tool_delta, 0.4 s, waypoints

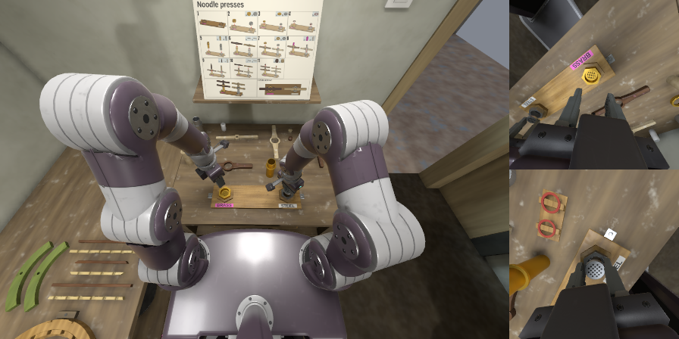R 149 671 339, 14 99 10, 62 -1 -78, 37. L -146 592 338, 7 100 6, -67 0 74, 45. Base. Head 0 57. Camera 745, 0 84 54, 100 0 0

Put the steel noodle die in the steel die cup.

R497501508500500500490 L500500500 B500500500 E499500
